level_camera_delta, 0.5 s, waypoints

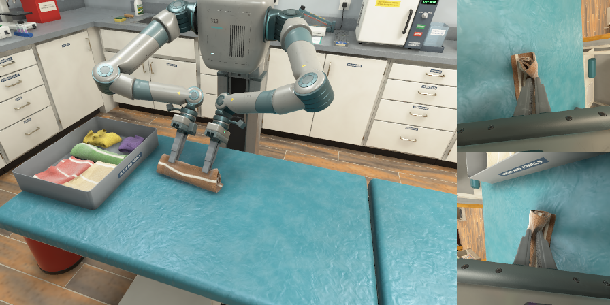R -196 671 933, -28 75 -59, 32 66 68, 12. L -65 668 871, -28 76 -59, -33 -65 -68, 6. Base. Camera 724, 1 56 83, 100 -3 0

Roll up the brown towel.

R512522525477500511496 L511525527476500512501 B500500500
